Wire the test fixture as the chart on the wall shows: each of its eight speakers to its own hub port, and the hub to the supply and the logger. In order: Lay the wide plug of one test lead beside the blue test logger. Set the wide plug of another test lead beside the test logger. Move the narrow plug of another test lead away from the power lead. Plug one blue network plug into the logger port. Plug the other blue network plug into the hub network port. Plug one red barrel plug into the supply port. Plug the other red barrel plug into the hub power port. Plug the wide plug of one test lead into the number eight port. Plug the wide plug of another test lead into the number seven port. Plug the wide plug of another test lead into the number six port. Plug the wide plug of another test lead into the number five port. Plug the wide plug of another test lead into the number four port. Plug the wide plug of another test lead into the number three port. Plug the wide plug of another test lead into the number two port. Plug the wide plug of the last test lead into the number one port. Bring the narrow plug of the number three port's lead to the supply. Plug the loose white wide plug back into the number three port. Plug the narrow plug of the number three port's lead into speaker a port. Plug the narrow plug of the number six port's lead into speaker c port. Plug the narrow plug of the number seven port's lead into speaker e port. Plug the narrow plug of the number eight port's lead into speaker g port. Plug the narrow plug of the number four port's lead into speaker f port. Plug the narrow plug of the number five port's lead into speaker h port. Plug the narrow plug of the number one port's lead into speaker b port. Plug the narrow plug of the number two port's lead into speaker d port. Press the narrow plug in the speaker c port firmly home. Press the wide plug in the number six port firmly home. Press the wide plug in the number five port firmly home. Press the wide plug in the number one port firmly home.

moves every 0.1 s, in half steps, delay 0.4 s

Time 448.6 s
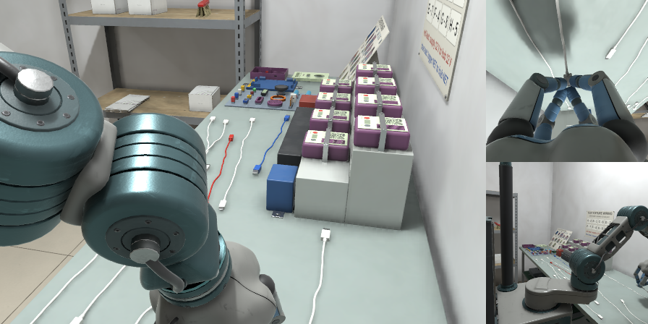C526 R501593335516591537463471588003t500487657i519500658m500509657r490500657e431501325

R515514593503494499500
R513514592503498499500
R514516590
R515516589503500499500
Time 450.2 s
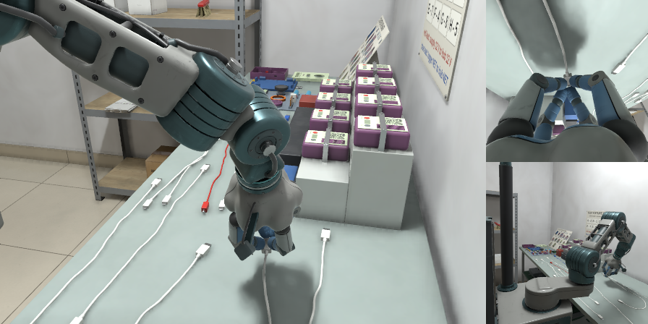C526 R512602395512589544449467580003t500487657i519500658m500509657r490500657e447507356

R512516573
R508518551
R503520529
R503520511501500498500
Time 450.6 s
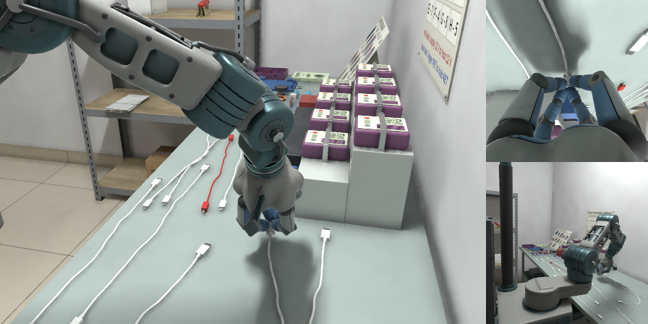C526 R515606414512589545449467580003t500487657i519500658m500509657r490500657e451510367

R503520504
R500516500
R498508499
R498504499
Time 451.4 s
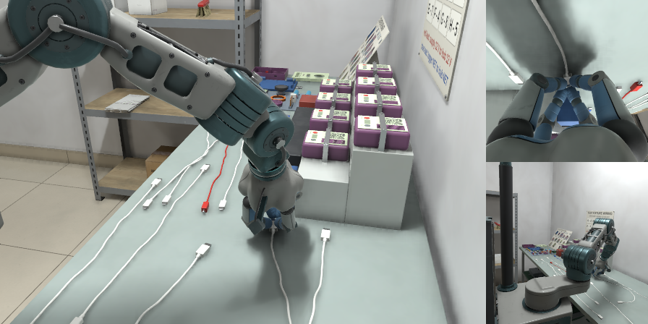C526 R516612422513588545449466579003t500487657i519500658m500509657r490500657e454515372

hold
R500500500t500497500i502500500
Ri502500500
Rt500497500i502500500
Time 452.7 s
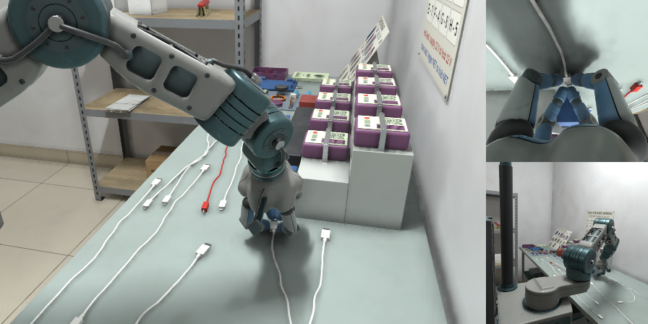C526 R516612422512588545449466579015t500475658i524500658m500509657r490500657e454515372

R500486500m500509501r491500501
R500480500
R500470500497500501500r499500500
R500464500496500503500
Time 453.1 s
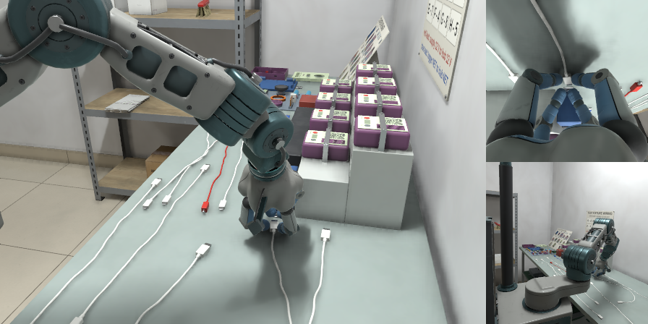C526 R516612422512588545449466579022t500477658i524500658m500518657r482500657e454515372

R499458502495500502500
R500460500495500502500
R500468500495498502500
R500478500
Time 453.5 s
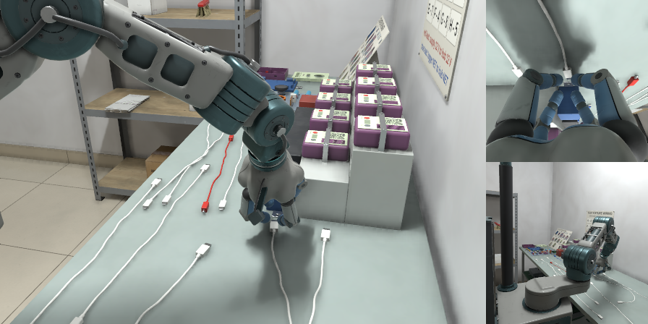C526 R516607422512589544449467580028t500477658i523500658m500524658r476500658e452513372

hold
R500496500
hold
hold
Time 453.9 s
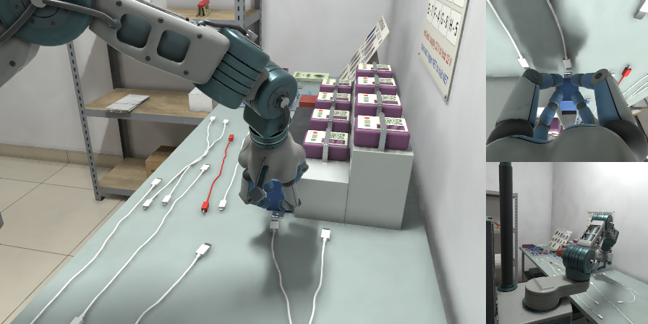C526 R516599422511591541449470581028t500477658i523500658m500524658r476500658e450509373

B501500500
B508500500
B518500500
B522500500
B514500500
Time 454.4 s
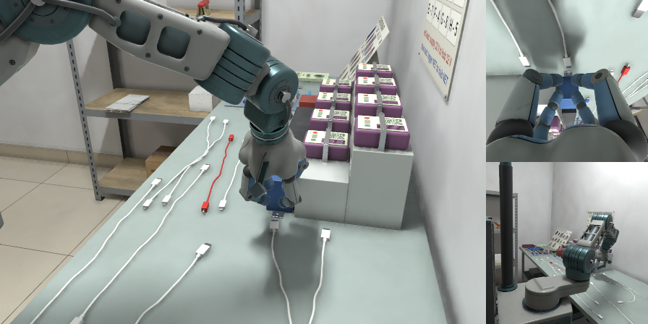C526 R516598422511591541449469581028t500477658i523500658m500524658r476500658e450509373

hold
hold
hold
hold
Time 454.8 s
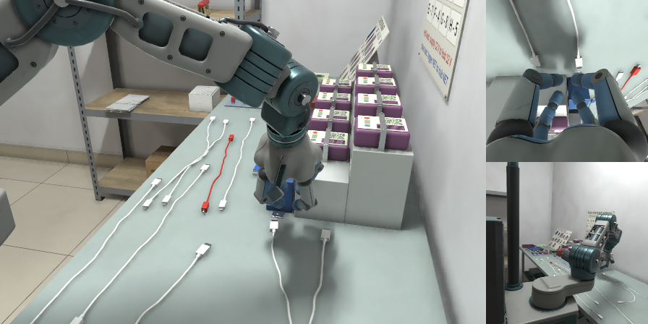C526 R524599420511591541450469581028t500477658i523500658m500524658r476500658e456509372

hold
hold
hold
R508502497503500499500t500499500i501500500r499500500
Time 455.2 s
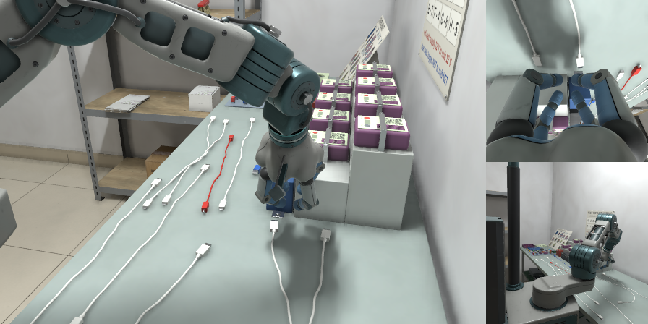C526 R523599420511591541449469581028t500477658i523500658m500524658r476500658e457509371

R519502494505500498500
R536504487508500497500
R548508484511500497500
R554508483513500496500
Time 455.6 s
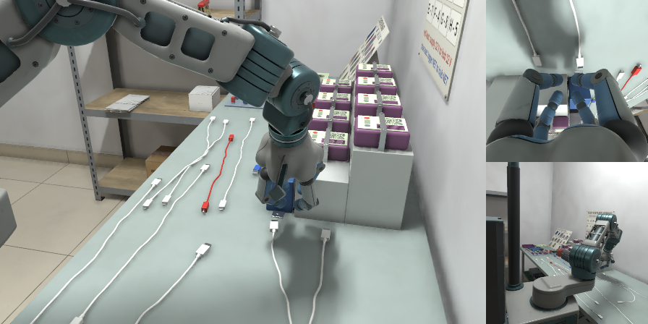C526 R524599420511590542449469580028t500477658i523500658m500524658r476500658e457509371

R551508483513500496500
R540506487509500496500
R527504491506500496500
hold
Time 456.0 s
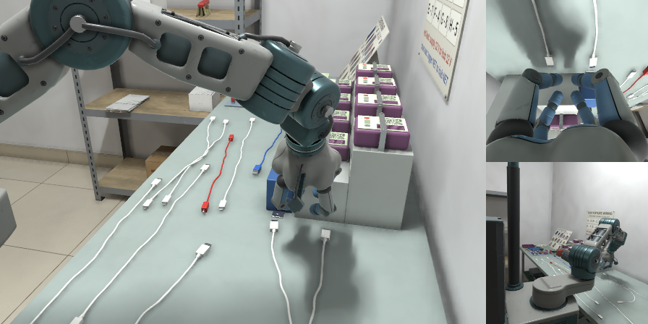C526 R532600418512587547449465578029t500476658i524500658m500524658r476500658e461514369

R504500497
hold
hold
hold
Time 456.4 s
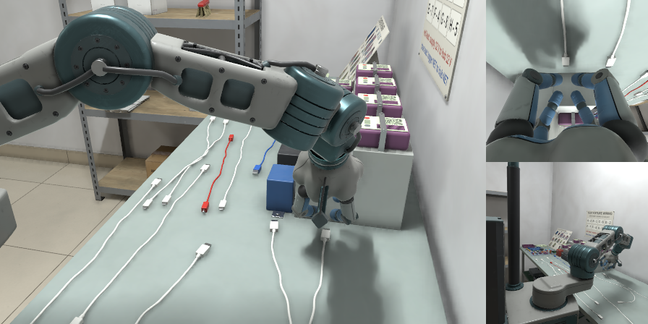C526 R539601415514584552448462576029t500476658i524500658m500524658r476500658e467525365

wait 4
R498506499501500498500
R498516499499500497500
R501524498498500495500
R500532500499500493500
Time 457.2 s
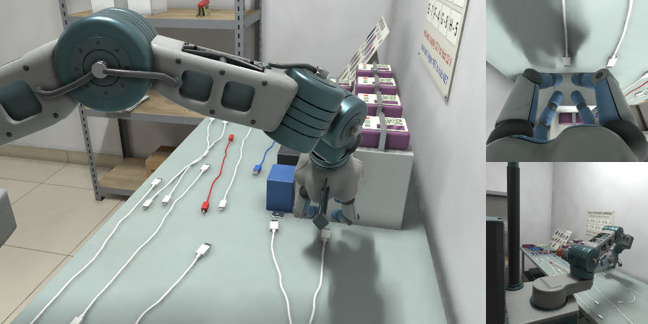C526 R539601415515584552448462576029t500476658i524500658m500524658r476500658e467525365

R500534500
R500532500499500497500
R501526498499500497500
R498518499
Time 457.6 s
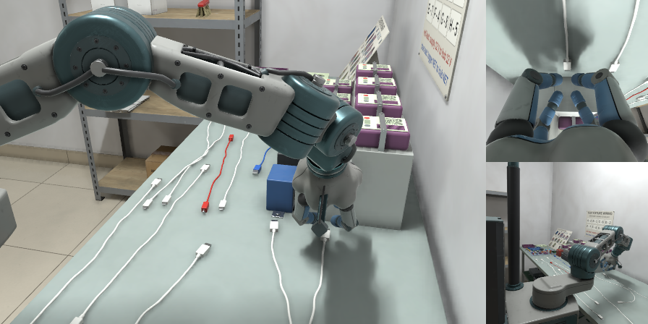C526 R539605415517584552447464576029t500476658i524500658m500524658r476500658e467524365

R501510498
hold
R500502500
hold
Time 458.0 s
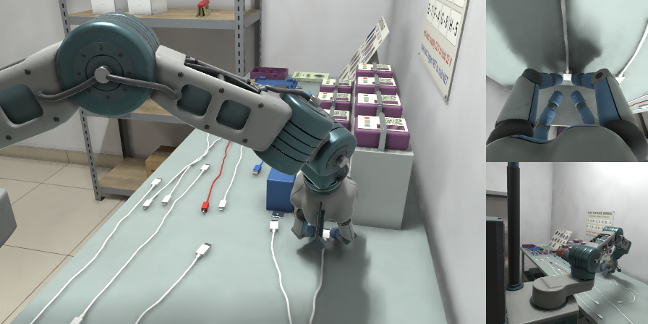C526 R539611415519584552445465576029t500476658i524500658m500524658r476500658e467526366

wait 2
Rt500505500i495500500m500495500r506500500
hold
Rt500505500i495500500m500495500r506500500
Rt500505500i494500500m500495500r506500500
Rt500505500i495500500m500495500r506500500
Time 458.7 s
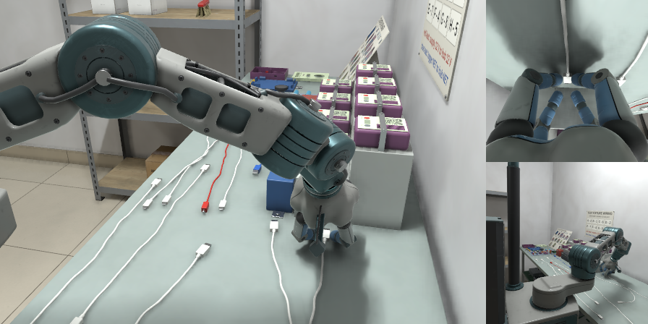C526 R540612415519584552446465576029t500476658i524500658m500524658r476500658e467526366

Rt500505500i494500500m500495500r506500500
Rt500501500i499500500m500494500r506500500
Rt500500499m500494500r506500500
Rm500494500r506500500
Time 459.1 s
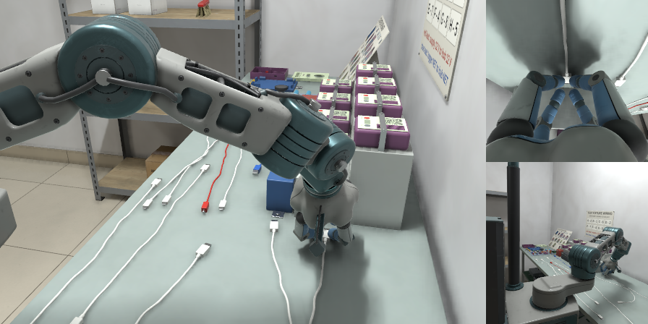C526 R539612415519584552446465576017t500482658i518500658m500518658r482500658e467526366

Rm500493499r506500499
Rt500505498i494500497m500494496r506500496
Rt500508497i489500495m500490494r510500493
Rt500511495i485500493m500487491r514500491
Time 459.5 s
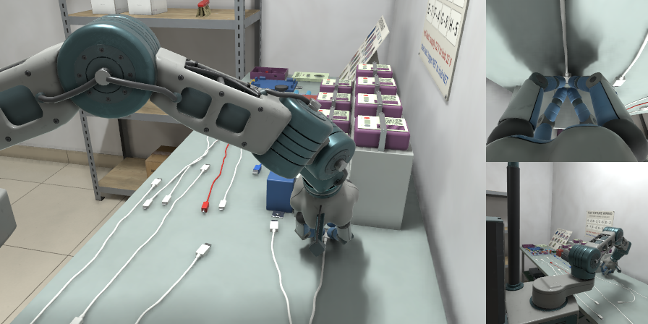C526 R539612415519584552446465576010t500483658i516500658m500512658r489500659e467526366

hold
hold
Rt500508496i489500494m500491495r509500495
Rt500506497i493500496m500494497r506500497
hold
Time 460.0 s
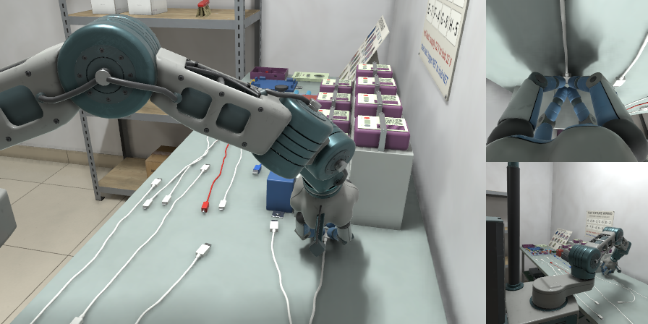C526 R539612415519584552446465576008t500483658i516500658m500510657r491500658e467526366

Rm500494497
R500498500
R500496500
R500490500
R500482500
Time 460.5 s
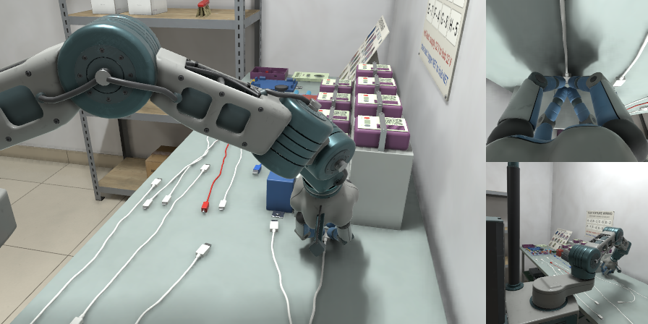C526 R539612415519584552446465576008t500483658i516500658m500511658r491500658e467526366

R496474500
R488470501
R472476502501500503500
R452488502502500505500
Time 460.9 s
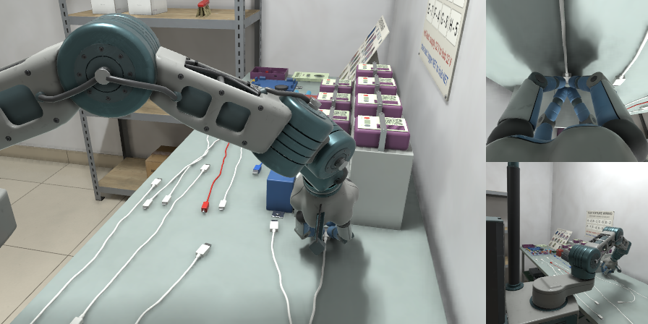C526 R539611415519584552445465576008t500484658i517500658m500511658r491500658e467525365

R444502500501502507500
R444510500501502507500
R457518501502500505500
R474520502
